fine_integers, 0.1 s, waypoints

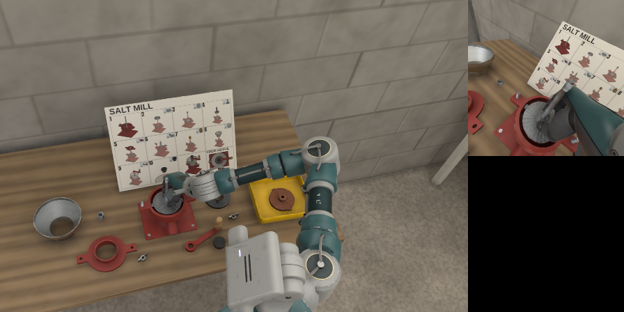R 569 -107 874, 7 28 -96, 99 -15 3, 10, tips 16 29 124, 15 65 126, 6 45 63, -10 43 56, -22 42 51. Base. Camera -87 302 2153, 42 -43 -80, -61 -78 10
56874,-10739,87437,-22311,-19362,-3568,1045,1633,2936,12420,1497,6451,12566,646,4511,6272,-989,4297,5578,-2167,4154,5097,0,0,0

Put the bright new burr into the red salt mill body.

56841,-10744,87382,-22388,-19282,-3595,0,2029,6751,10607,2293,2545,10465,641,4422,6249,-1002,4324,5557,-2106,4081,5100,-5,-17,-4
